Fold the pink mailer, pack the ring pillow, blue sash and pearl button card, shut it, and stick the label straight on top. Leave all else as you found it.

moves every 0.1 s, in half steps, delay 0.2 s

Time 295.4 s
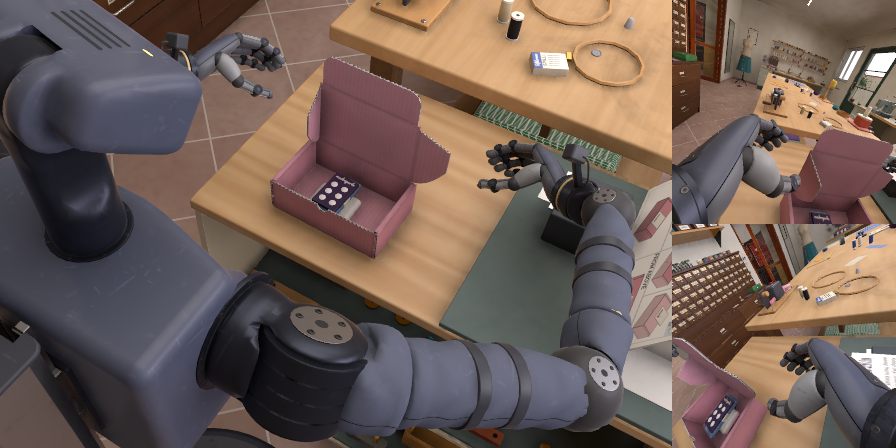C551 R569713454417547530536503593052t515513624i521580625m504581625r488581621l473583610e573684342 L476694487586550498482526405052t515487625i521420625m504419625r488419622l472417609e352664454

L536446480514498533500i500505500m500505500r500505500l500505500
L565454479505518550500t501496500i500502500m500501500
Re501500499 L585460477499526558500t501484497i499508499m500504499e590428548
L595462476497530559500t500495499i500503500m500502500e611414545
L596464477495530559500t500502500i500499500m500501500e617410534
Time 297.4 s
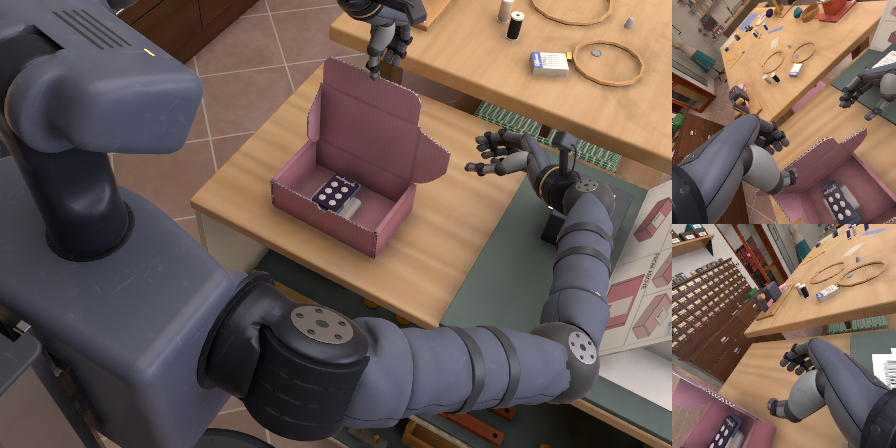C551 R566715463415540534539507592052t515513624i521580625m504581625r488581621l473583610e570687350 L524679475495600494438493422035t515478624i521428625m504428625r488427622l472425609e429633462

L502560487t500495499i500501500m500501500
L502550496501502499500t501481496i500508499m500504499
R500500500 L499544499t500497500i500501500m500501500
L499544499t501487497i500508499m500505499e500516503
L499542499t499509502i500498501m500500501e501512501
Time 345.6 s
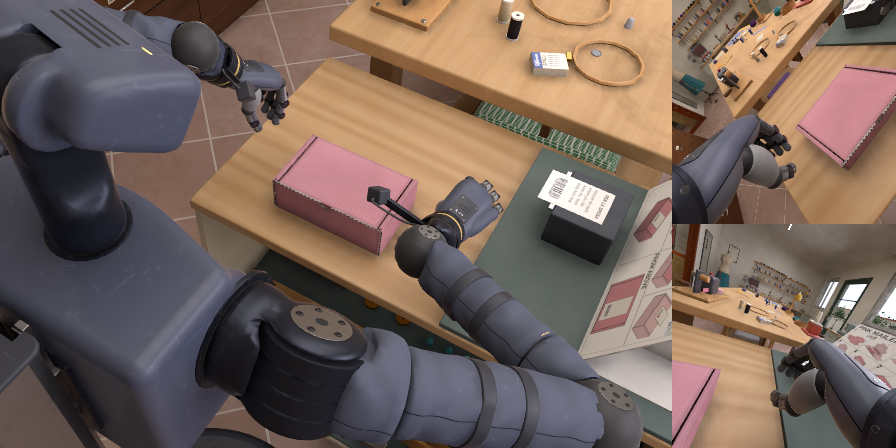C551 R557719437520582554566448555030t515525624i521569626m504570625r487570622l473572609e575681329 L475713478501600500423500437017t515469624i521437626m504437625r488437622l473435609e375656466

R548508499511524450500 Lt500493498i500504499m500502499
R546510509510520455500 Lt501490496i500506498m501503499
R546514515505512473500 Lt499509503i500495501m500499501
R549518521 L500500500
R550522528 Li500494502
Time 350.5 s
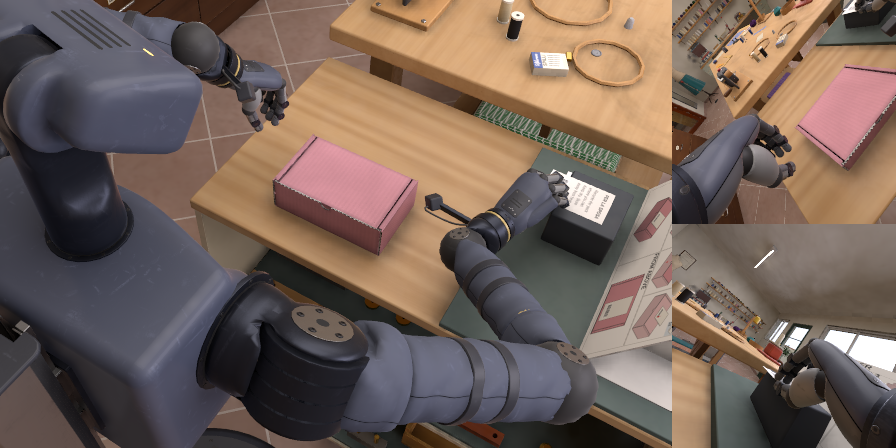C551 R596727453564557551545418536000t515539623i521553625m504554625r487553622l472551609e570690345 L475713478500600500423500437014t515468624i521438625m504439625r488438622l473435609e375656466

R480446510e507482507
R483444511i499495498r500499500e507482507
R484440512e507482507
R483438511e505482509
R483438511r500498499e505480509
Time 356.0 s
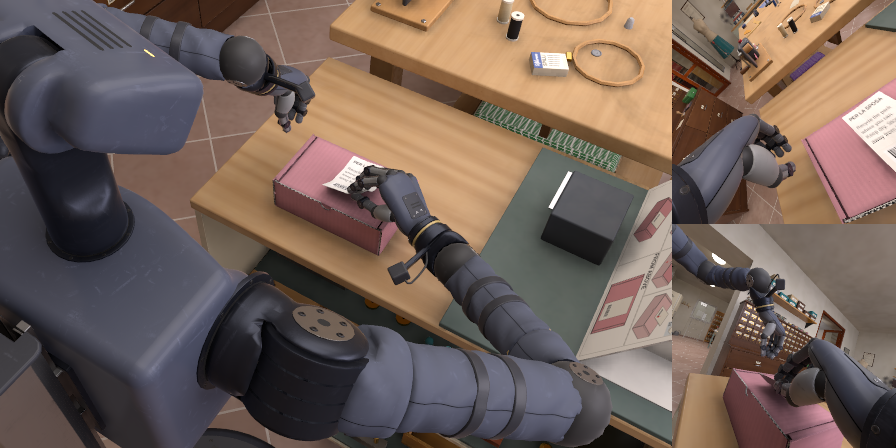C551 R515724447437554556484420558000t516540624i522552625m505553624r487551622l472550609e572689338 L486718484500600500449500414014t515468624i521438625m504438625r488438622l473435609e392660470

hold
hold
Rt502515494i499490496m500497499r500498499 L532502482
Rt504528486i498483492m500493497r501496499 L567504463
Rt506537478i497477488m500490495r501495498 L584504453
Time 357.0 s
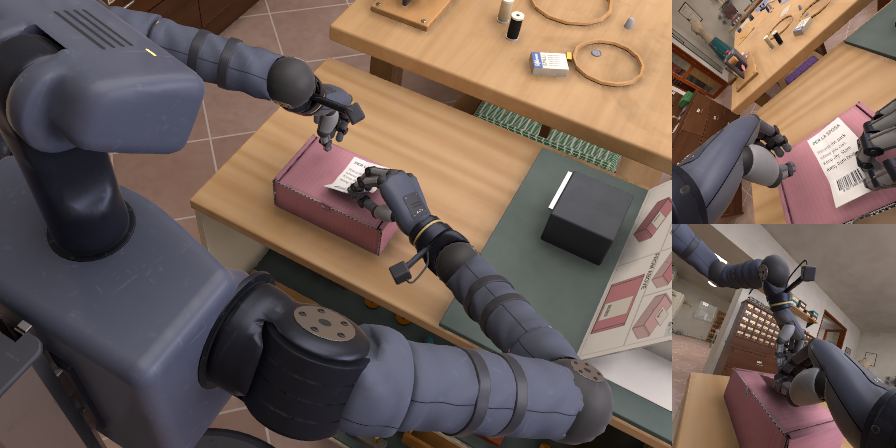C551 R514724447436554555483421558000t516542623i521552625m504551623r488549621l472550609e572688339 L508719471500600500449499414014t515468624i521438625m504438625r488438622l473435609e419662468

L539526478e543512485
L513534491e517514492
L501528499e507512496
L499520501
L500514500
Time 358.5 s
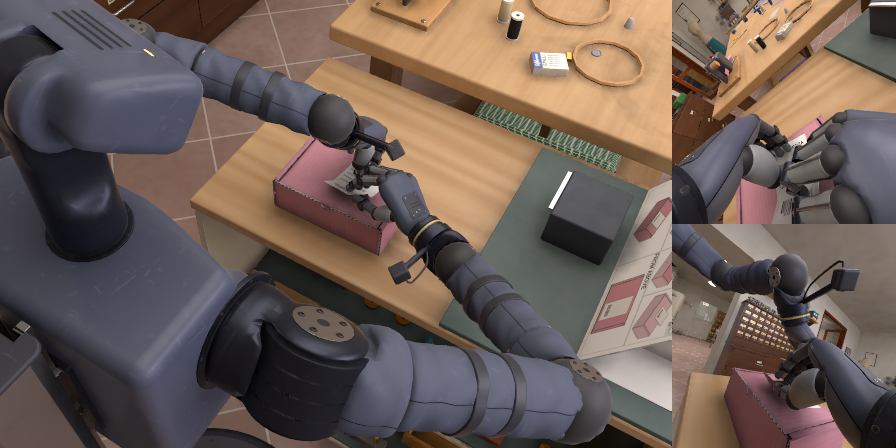C551 R514724447436554555483421558011t515533624i522560625m503559624r488557621l472560610e572688339 L519729464500600500449500414014t515468624i521438625m504438625r488438622l473435609e429667464

Rm501503501 Lt500500501
Rt500497500m501504501
Rt499500500
Rt499501500m500503501
R501500499t499502500m500503501 Li500499500
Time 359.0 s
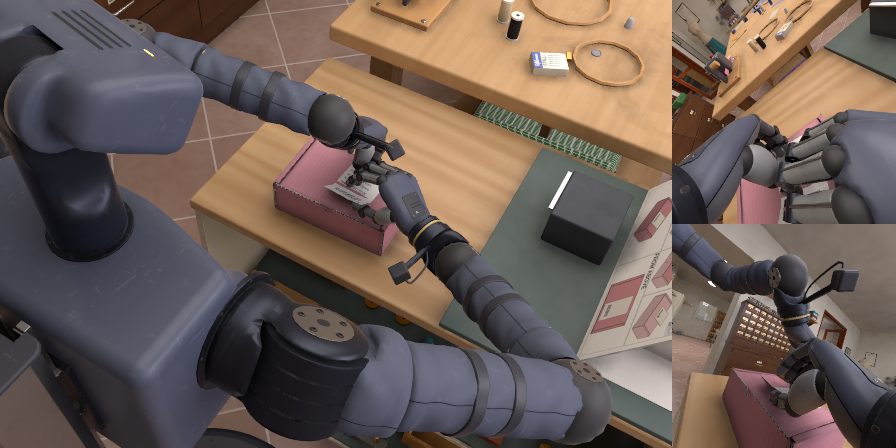C551 R514724447437554555483420558025t516524624i521564625m504563625r488565621l472567609e572688339 L519729465500600500449500414015t515469625i521439625m504438625r488438622l473435609e428667464

R499500493t499502500 Lt499500499
R496500484t499502500 Li500499500
R497502479t500503500m499500500 Li500498501
R497502479m500498500 Li500499501
R497502479t501502500
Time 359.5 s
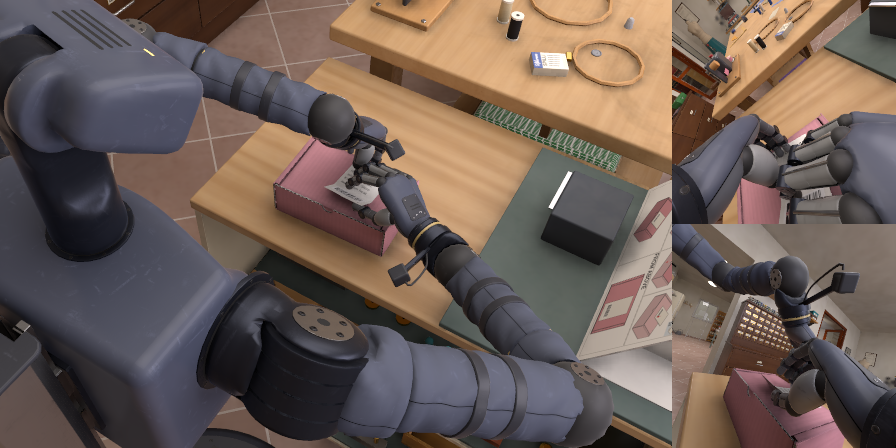C551 R514724445437554555483421558024t514526624i521564625m504566626r488565621l472567609e572688336 L519729464500600499449500414015t515468624i521438625m504438625r488438622l473435609e429667464

R498500477 Li500499500
R510494466t502501500
R526486454t503500500 L499500499
R533482448 L493490490
R533482448 L487480477
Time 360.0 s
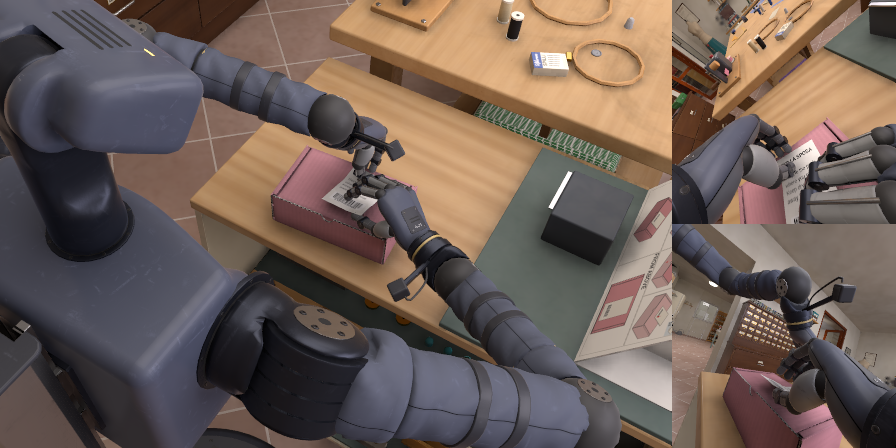C551 R514724439437554555483421558020t513529624i521564625m504564626r488565621l472567609e573687331 L519729465500600500449500414014t515468624i521440625m504439625r488438622l473435609e429667464

R532482449 L476482459
R529482455 L470494446
R518488472 L472504452
R508496490 L480508467e500498500
L491514484e500500500
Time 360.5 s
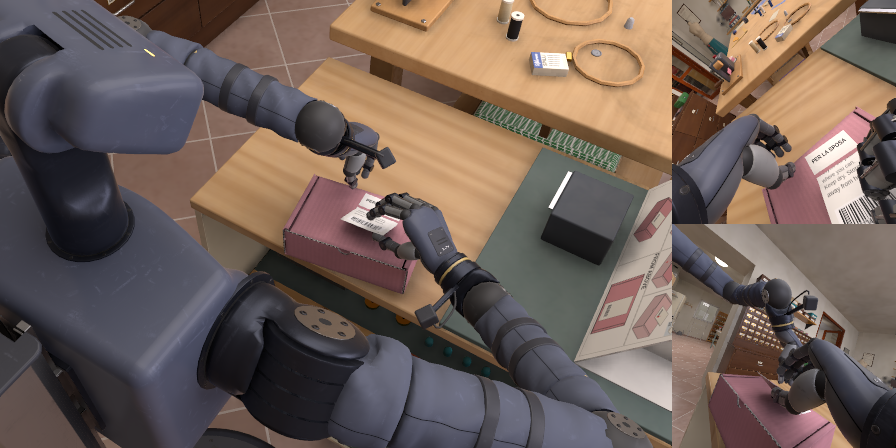C551 R524719424437554555483421558021t516529624i521564625m504564626r488565621l472567609e575678317 L514726455500600500449500414015t515468624i521438625m504438625r488438622l473435609e426667465

L496516496
hold
Rt499500501 L500502500
hold
hold
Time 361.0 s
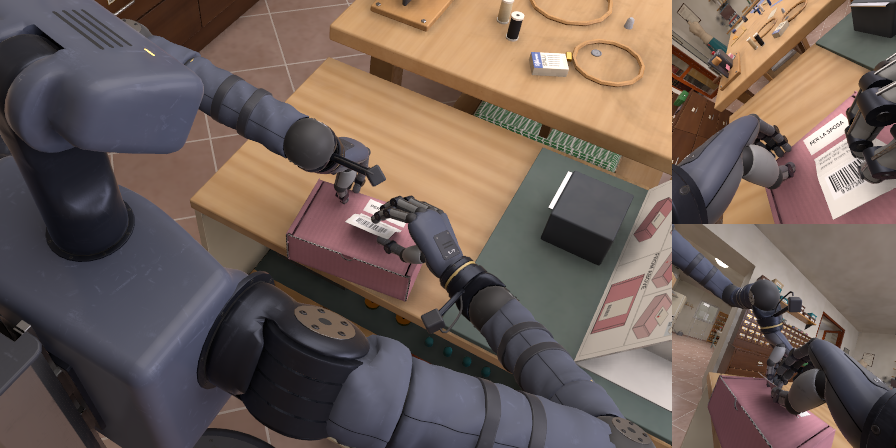C551 R524719424437554555483421558021t516529624i521564625m504564626r488565621l472567609e575678317 L512729452500600500449500414015t515468624i521438625m504438625r488438622l473435609e426668465

Rt499500500
hold
Rt500500499
L499500499
L489494488500510500500
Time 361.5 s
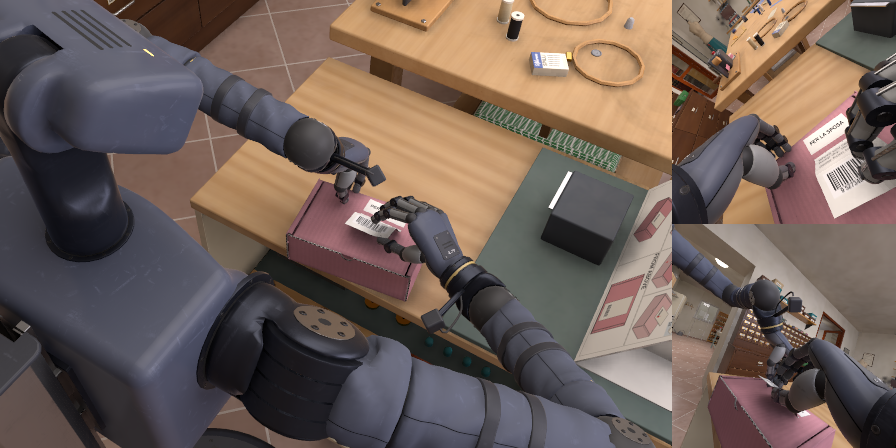C551 R524719424437554555483421558021t515528625i521564625m504564626r488565621l472567609e575678317 L512729452500600500449500414015t515468624i521438625m504438625r488438622l473435609e426668465

Rt500505500i500496500m500495500r500496500l500495500 L478486476500520500500
R500504497i500495500m500494500l500494500 L469488466500530500500
R500506494i500495500m500494499r500496500l500494500 L465496462500534500500
R500508494t500498500i500495500m500494499r500496500l500494500 L476506473500522500500
R500510494i500495500m500494500r500496500l500494500 L492512491
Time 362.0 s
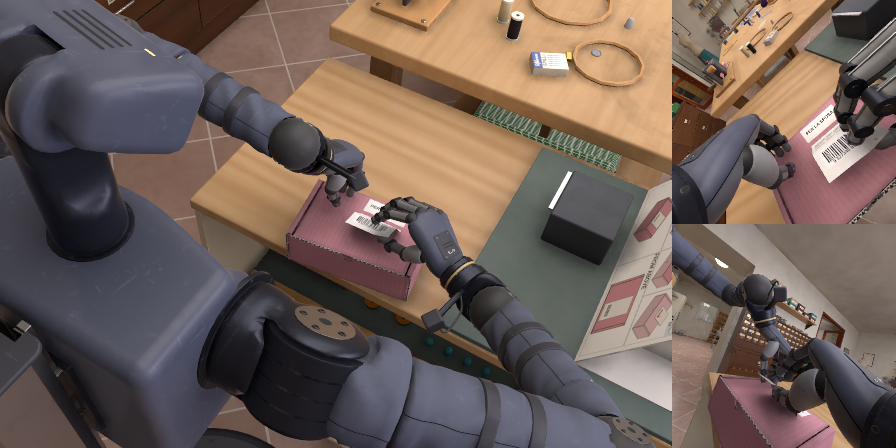C551 R524719424437554555483421558013t515533624i521560625m504560626r488562621l472562610e575678317 L506727446500600500435500424015t515468624i521438625m504438625r488438622l473435609e419667467

R502510496i500495500r500496500l501494500 L501514499499502501500
R502508496i500494500m500495500r500495500l501495500 L501512499
R500506497t500502500i500498500m500500499r500493500l500495500
R500502497501502501500t500507499i500498499m500500499r500493500 L499506499
R501494499501506510500t501511497i499497498m500499499
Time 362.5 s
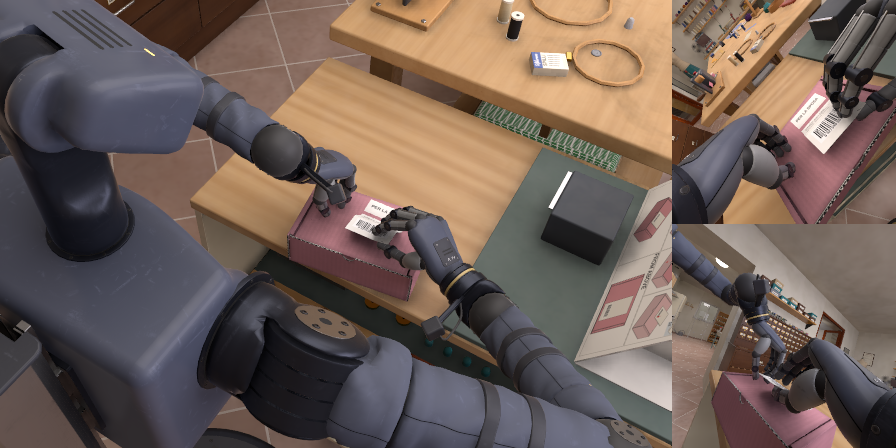C551 R524721422436554555483420558008t515530624i521554626m504553626r488556621l473554610e575678316 L505729444500600500430500429015t515468624i521438625m504439625r488438622l473435609e418668467

R503486500499510517500
R501484501499510520500t501507498i500497499m500497500r500497500l500498500
R503484503500510521500i500497499m500498500
R504484504501510518500 Lm500499501
R504486504499510517500t501506498i500496498m500498499 Lm500498501
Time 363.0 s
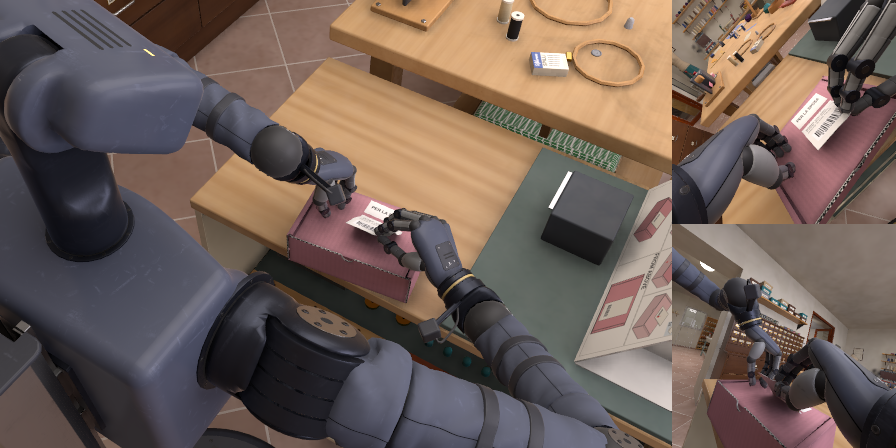C551 R525719422435547559495419559000t515538623i521551624m504551624r488549622l472551610e574680315 L505729444500600500430500429014t515468624i521439625m504439625r488438622l473435609e418668467

R503490503499506511500
Ri500496499 Li501497501
Lm500497501
hold
R500500497501498499500
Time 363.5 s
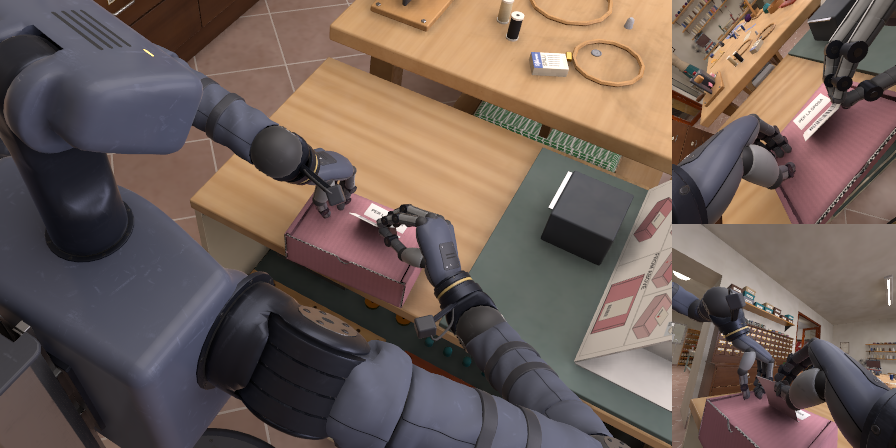C551 R525716424433539563509420559000t515538623i521551624m504550624r488548622l472549610e573682313 L505729443500600500430500429014t515469624i521440625m504439625r488438622l473435609e418668467

R495508491500494492500 L499508501i500496501m500497501
R492516485501490483500m500499500 L499510501i500496501
R494522484501486480500t501505499 Li500496502
R496522487499486482500t501503499i499497499 Li500495502
R499520490499490484500t500504499 L500510503m500497502
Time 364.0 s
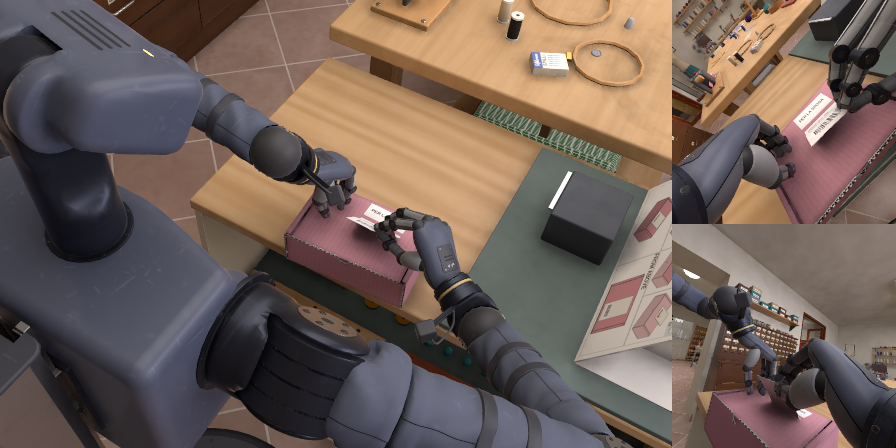C551 R524719421433544560499419558000t515538623i521551625m504550624r488548622l472549610e573680314 L504729443501600500430500429014t515469624i521439625m504439625r488438622l473435609e418668467

R502516490499492487500t500505498i499496498
R506512492499494490500t500506499i500495498 Li499494501
R509508495500496494500t500506498
R509508495499496496500t500507498i500494498m500498499
R509508495499498496500i499493498m500497499
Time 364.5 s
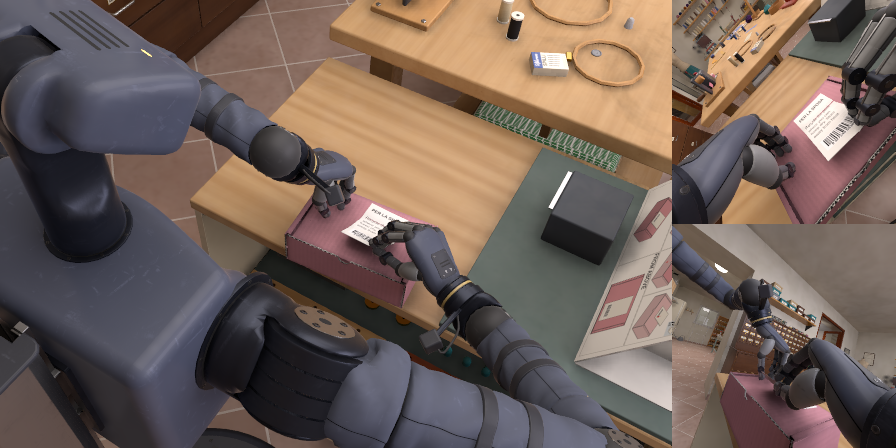C551 R523723419434552555484420557000t516538623i521551625m504550625r488547622l472549610e574679314 L505729444501600500430501429015t515469624i521439625m504438625r488438622l473435609e418668467

hold
Rr500498499
hold
hold
R503500500t501517494i499488495m500494497r501498499 L506492500i501496501e513484499
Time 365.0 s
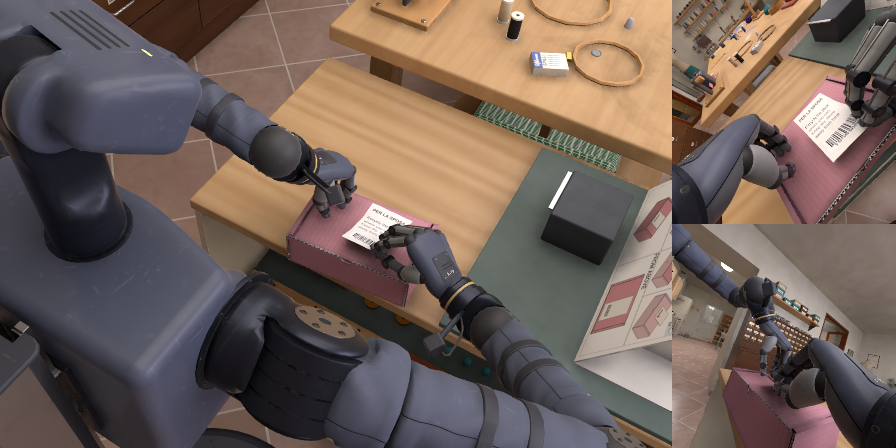C551 R523724418435553554481420557000t516538624i521551626m504550625r488548622l472549610e574679315 L505729444501600500430501429015t515469624i521438625m504438625r488438622l473435609e418668467

R499500501t503531485i498480490m501490495r501496498 L520476498498496504500e526476498
Rt505538478i498476487m501488493r501495498 L551476491494494505500i501500500m500500499
Rr501496498 L576488485493494507500i500503500m500502499
Rt504534480 L590494483493494507500i500504499
Rt503527487i498480490m500490495r500499500 L587496483493492507500
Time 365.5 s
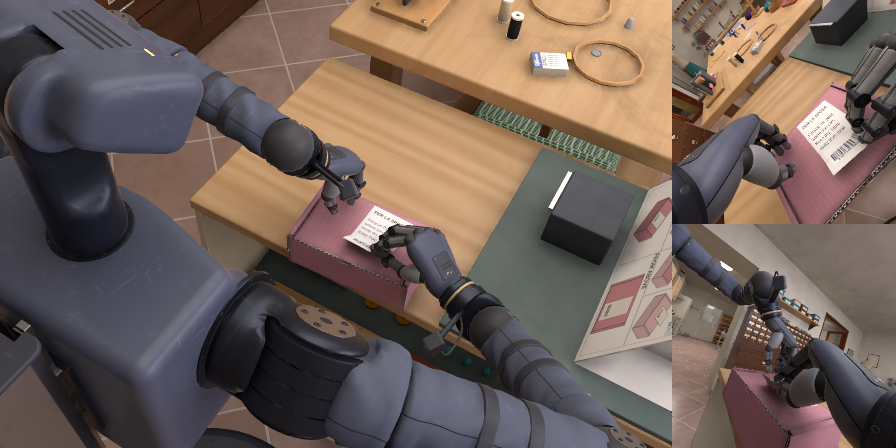C551 R523724418435554554481420557000t515540623i521550625m505549625r488545621l472549610e574679314 L510726443498600498431497427018t515469624i521434626m504436626r488438622l473435609e424665466

Rt502525488m500491495r499500500 L560506489494494505500e559502470
L527516494e529500484
L507520499e510506493
Rt501520491i499485493m498492495 L500522500e500514497
Rt500507498i500495498m499498499 L500516500
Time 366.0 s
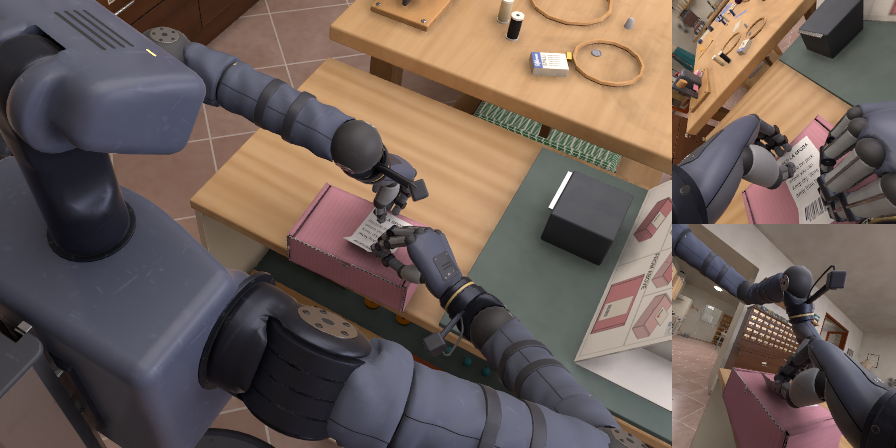C551 R524724418435553554482420557000t516541623i521550625m507549625r487545621l472549610e574679314 L528727439493599492435489425015t515469624i521438625m504438626r488438622l473435609e442666458

Rt501499500i501501500m501501500r500501500l500501500
Rt501498500i503502500m502502500r500502500l500503500
Rt500497500i501504500m501503500r500504500l500504500 Li500497501
Rt500496500i500505500m501504500r500505500l500505500
Rt500489500i500512500m500511500r500513501l500512500 Lm500498501
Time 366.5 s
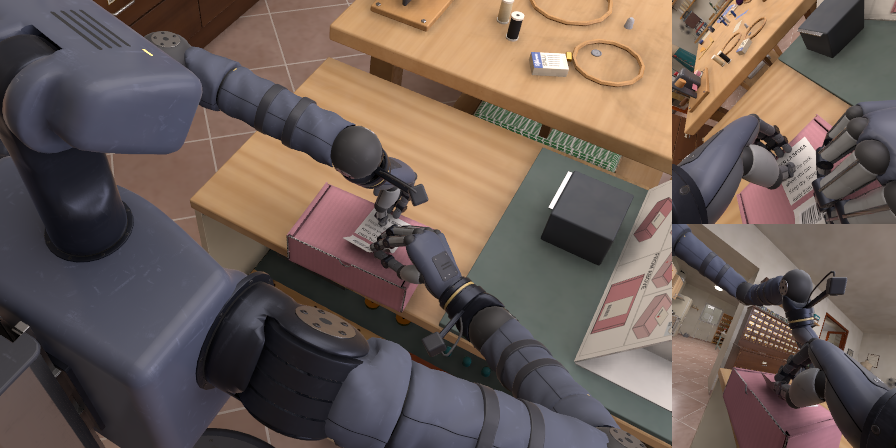C551 R523724418435554554482420557000t516538624i521551625m507550626r487546621l472550610e574679315 L528728439494600493435490424014t515469624i521440624m504439625r488438622l473435609e442667458

Rt500488500m499511500r500511500 Li500496502
Rt499488501m497509500r501509500l499510500 Lm500497501
Rt498491501r500508501l500506500
Rm498502500r500506501 Li500495502
Li500495501
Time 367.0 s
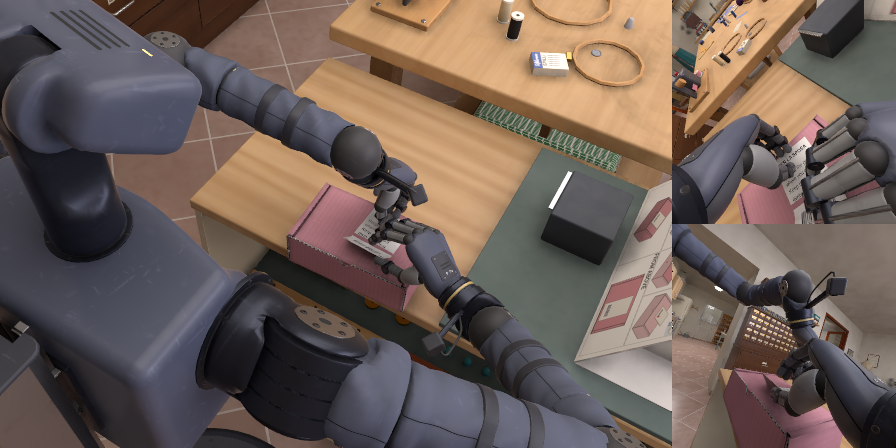C551 R523724418435554554482420557020t517527623i521563625m507563626r487559621l472563610e574679314 L528728439494600493435491424014t515469624i521440625m504439625r488438622l473435609e442667458

R503502500t497497500
R502502493t496498500 Li500494501
R498502483t496499500
R495502477t497500500
R494502478500498500500t500505500 Li500493502m499499501
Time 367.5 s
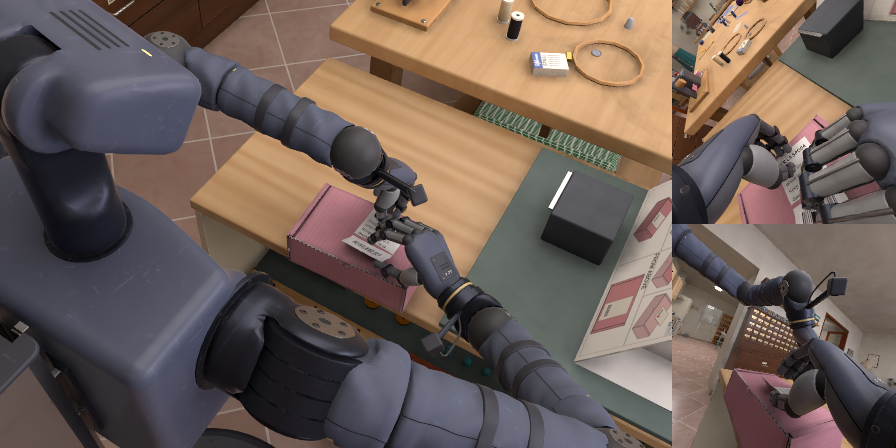C551 R523724417435554554482420557026t515523624i521564625m505565626r487565622l472567610e574678314 L528728439494600493435491424015t515469624i521440625m504438625r488438622l473435609e442668458

R495502480t502506500
R495502480t502506500
Li501493502m500499501
hold
R501502501 Li501492502
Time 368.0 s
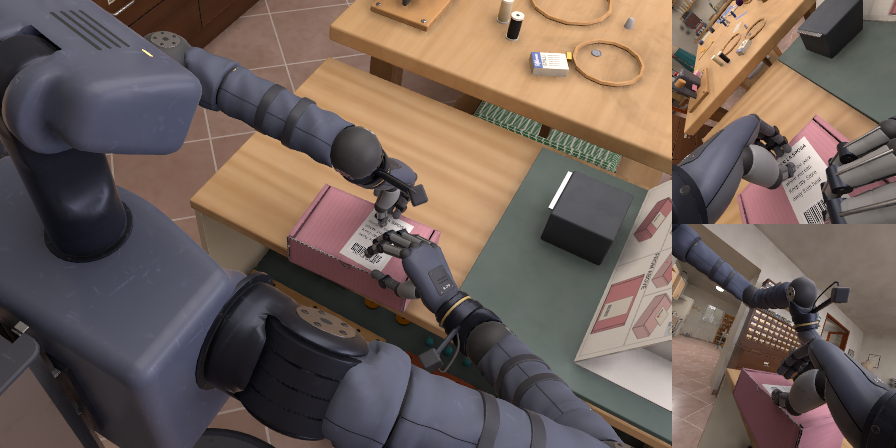C551 R521724411435554553481420557021t514528624i521564625m505565626r487565622l472567610e574677310 L528728439494600493435491424014t515469624i520440625m503438625r488438622l473435609e442667458

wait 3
Li501491502
R503502503
hold
hold
Li501491502m501499501
Li501490502
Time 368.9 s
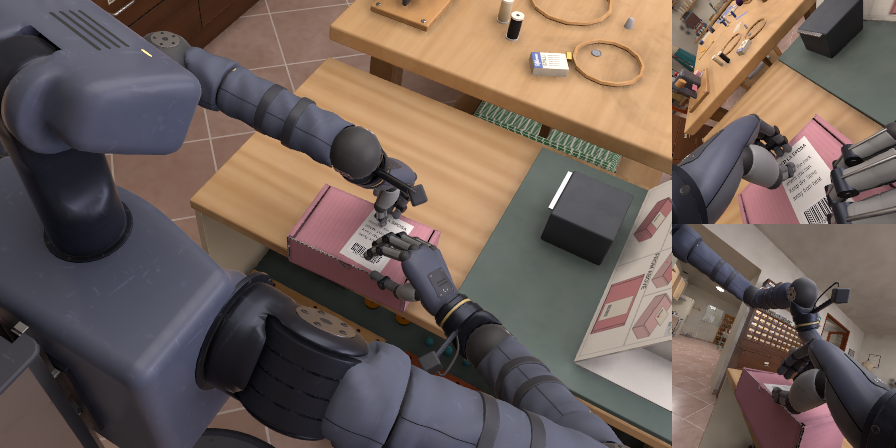C551 R521725411435554553481420557020t515529624i521564625m505565626r487565622l472567610e574677310 L528728439494600493435491424015t515469624i521439625m504438625r488438622l473435609e442667458

R513492488 L496502496
R538476465 L492486488501500499500
R557466456497504497500t500491500i500509500m499509499r500509500l500509500 L486482472506502495500
R560466464491510490500t500483500i500518500m499516499r501512500l500513500 L473488449512504489500i500503499m499500499
R558468480484516482500t500476500i500525500m499523500r500519501l500523499 L465498438516504488500i499507498m499501499
R557474497477522475500t500477500i500523500m500521500r500522500l500521497 L466504442513504488500i499508498e503506497
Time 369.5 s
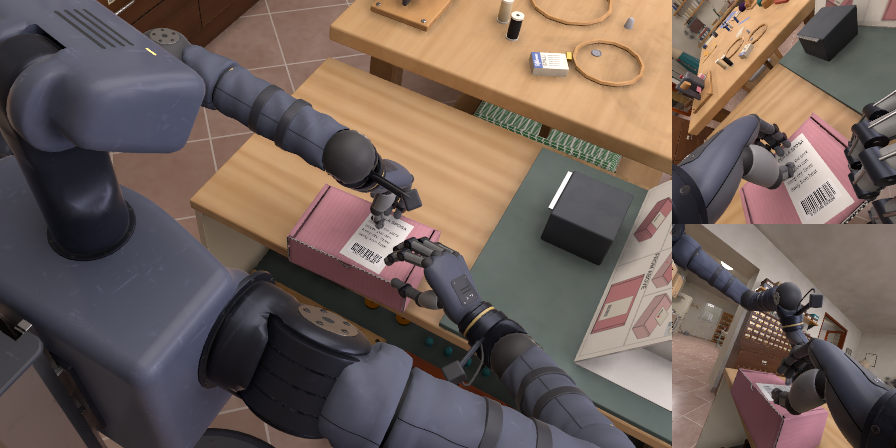C551 R530720404437556554481422559028t515526624i521568625m504569625r487569622l472571610e573670303 L526726435497600496434495425020t515469624i522430627m505437626r488438622l473435609e441667459

R559480505474524472500i500514500m500515500l501514497 L478508461510504491500e509500495
R562480508473526470500r500511499l501506498 L489514483i500502500e503506497
R556480508476526473500 L499516496e503506497
R544484506480522478500 L500514500e501504499
R535486506484518482500 L500508500e499508499
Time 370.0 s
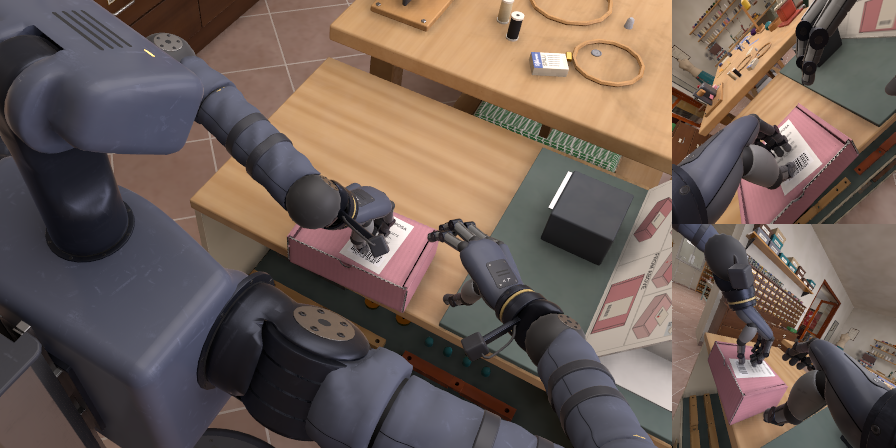C551 R549714403468581548480444581080t515499624i521594625m504594625r487595622l473595607e569655291 L520728424505600505432507427015t515469624i521438625m504438625r488438622l473435609e442669458

R534488507485516484500 L500508500e499508499
R532490506485514484500 Lt501500501
R532490506485514484500
R532490506487514485500
R529492506488514487500 L501508507
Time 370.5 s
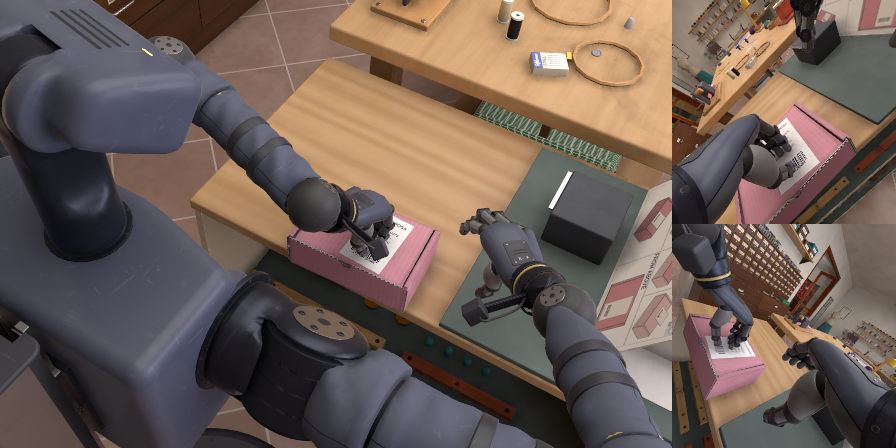C551 R558711404486591540484458589080t515499624i521594625m504594625r487595622l473596607e569653289 L520729424505600505432507427015t514468624i521438625m504438625r488438622l473435609e442669458

R517496504 L505508520
R507500502 L510508534500502500500
L511508542501504501500t500497499
L511508544
L511510544500502500500t498495499
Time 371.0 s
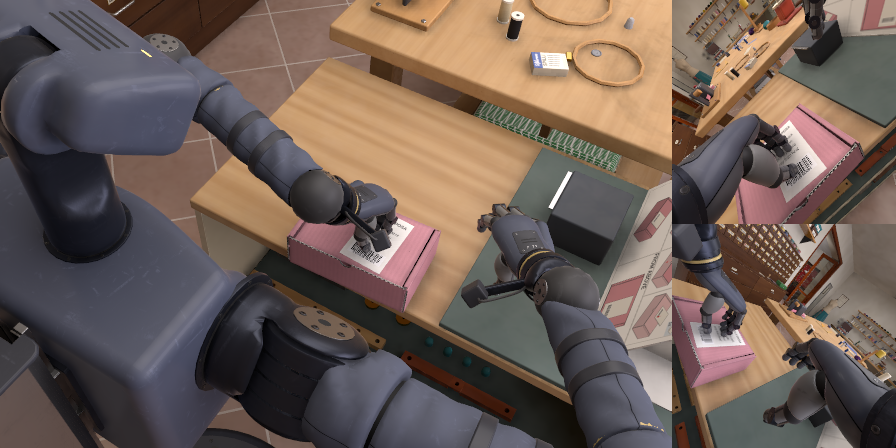C551 R563709405496594534488465593080t515499624i521594625m504594625r487595622l473596607e569653290 L522729429505600504431506428018t517471625i521438625m504438625r488438622l473435609e439669459

L511508542501504499500
L509510543503504500500t498495499e488492508
Re501494501 L510510540t497495499e497494506
L505510526
L501510513t496496499
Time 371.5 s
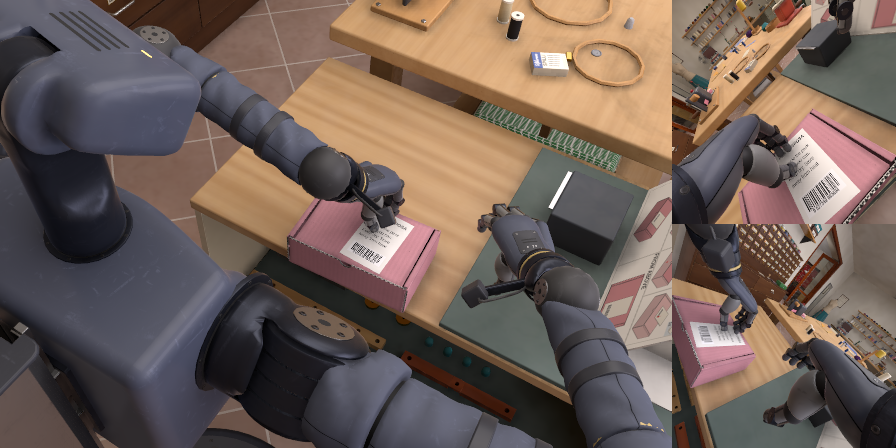C551 R563709405496594535488465593080t515499624i521594625m504594625r487595622l473596607e569652290 L525729439505600504429506430016t517469625i521438625m504438625r488438622l473435609e437667461

Lt497497499
hold
L497504503501500499500t497504499i500495500m500494500r500494500l500495500
L490484495504498496500t497515499i500486500m500486500r500489500l500488500
L480466475513496491500t498523499i500483500m500484500r500483500l500487500
R499498499499500499500 L460468439528492477500t501517501m500488500r500488500l500488500e519496491
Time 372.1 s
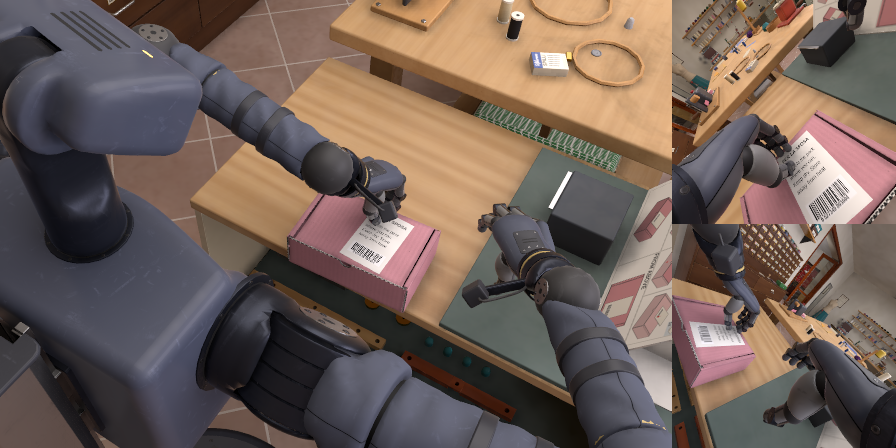C551 R563710405495594534488465593080t515499624i521594625m504594625r487595622l473596607e569652290 L525728439505600505429507430017t514468623i521436625m504435625r488435622l473433609e436666461

L445482410538488468500t502508501r500493500l500493500
R499500499 L439490398543486464500t502501501
L446496408538486465500r500499500e565562443
L466512439527492476500e545558451
L486530461513498488500e570466455
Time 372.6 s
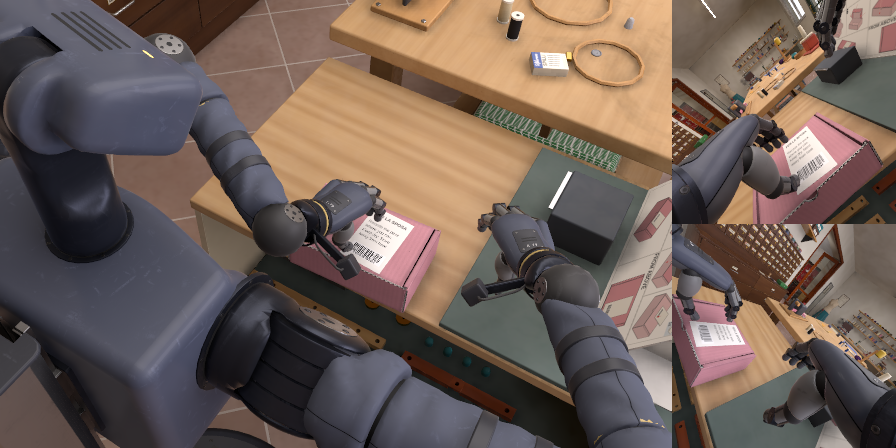C551 R563709405496594534488466593080t515499624i521594625m504594625r487595622l473596607e569652290 L513722421528589535442545432051t514487624i521420625m504421625r487421622l473419609e446674453

L492536491507496493500e587404450
L501532518e542444475
R501500499 L509526527501498501500e491504508
L513514532e471522524
L515504535e468522524
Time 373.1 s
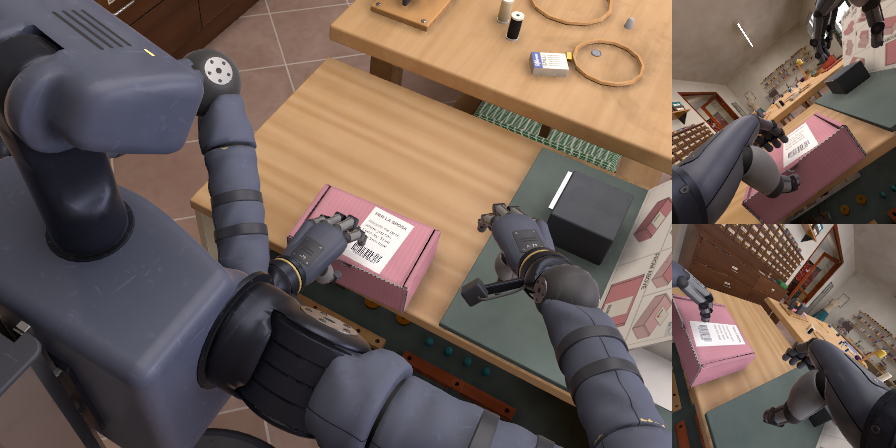C551 R563710405496594534488466593080t515499624i521594625m504594625r487595622l473596607e569652290 L510728417536582545450558435050t515486624i521420625m504421625r487420622l473418609e459665445

L517500533e466518525
L517500530e468520521
L517500533t500499500e468522518
L517500533e470520517
L515500535e470522514
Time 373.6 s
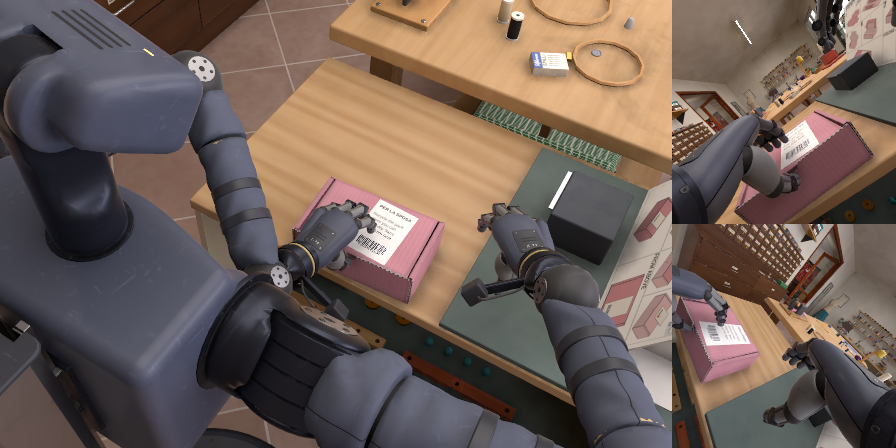C551 R563710405496594534488466593080t515499624i521594625m504594625r487595622l473596607e569652290 L515730425535582545450557435051t515486624i521420625m504421625r487420622l473418609e450671451

L512498527e475516512
L506500513e488508505
hold
hold
hold
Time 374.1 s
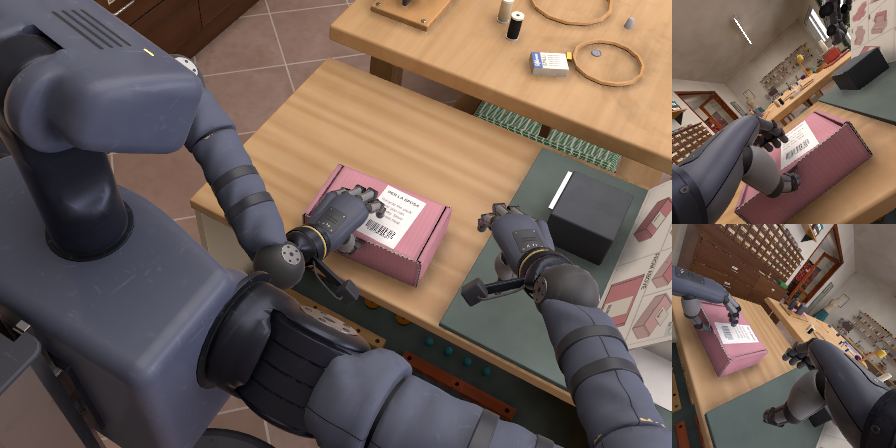C551 R563710405496594534488466593080t515499624i521594625m504594625r487595622l473596607e569652290 L518730433535582545450557435050t515486624i521420625m504421625r487420622l473418609e444675455

L486482491e490508504
L474462483e480512508
L462442497
L454432521t500504500i500496500m500496500r500496500l500496500
L444442551494506505500t500513500i500488500m500487500r500487500l500488498e420446552
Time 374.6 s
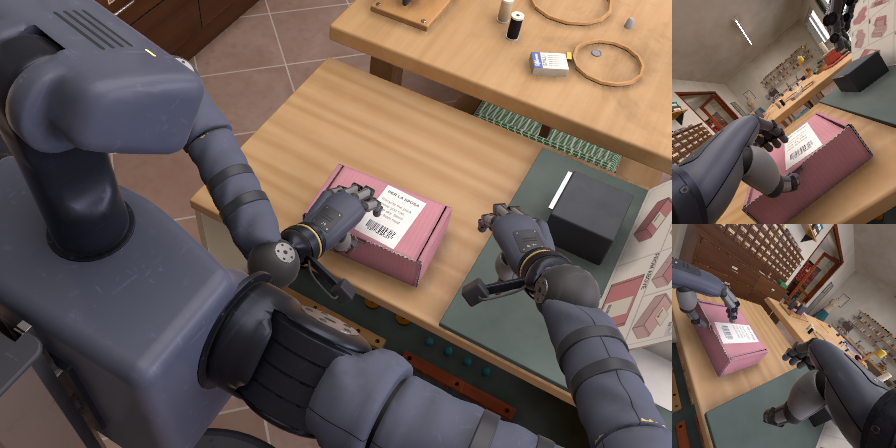C551 R563710405496594534488466593080t515499624i521594625m504594625r487595622l473596607e569652290 L516726431535582545450557435050t515486624i521420625m504421625r487420622l473418609e442676456

L433462575488512514500t500515500i500486500m500486500r500485500l500487497e380430561
L427474589485516516500e349424554
L424482594482516516500e330430536
L421484594482516516500e328436514
L418484588482516516500l500501500e332440491
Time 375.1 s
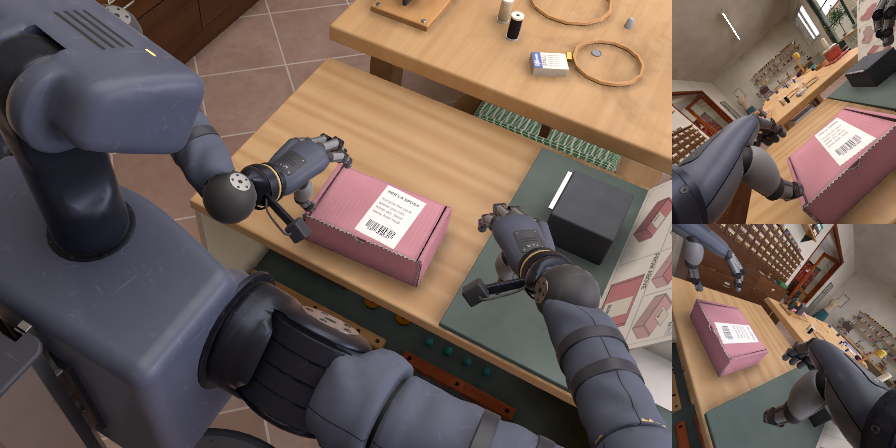C551 R563710405496594534488466593080t515499624i521594625m504594625r487595622l473596607e569652290 L500713445531588537440548436077t515499624i521407626m504407625r487406622l473406607e416661469

L412484575482518516500e344444472
L412484558484516515500l500501501e367456462
L443488530490510509500
L480496510
Ll500499500
